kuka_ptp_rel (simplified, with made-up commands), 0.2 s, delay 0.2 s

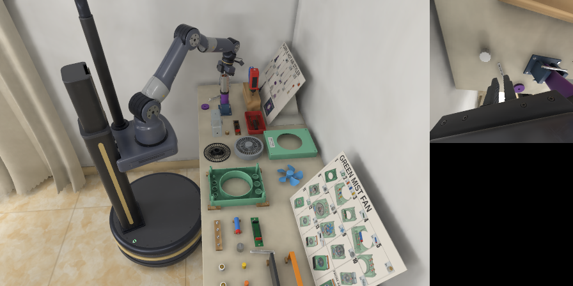R joints -21 56 54 4 86 14, 545 208 846, -29 -3 -95, 12 -99 0, 13. Torso joints 425. Base. Camera -98 -1128 1764, 29 67 -68, 90 -43 -3

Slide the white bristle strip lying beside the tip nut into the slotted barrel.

PTP_REL {A1 -0.03, A2 0.01, A3 0.30, A4 0.01, A5 -0.32, A6 0.00}
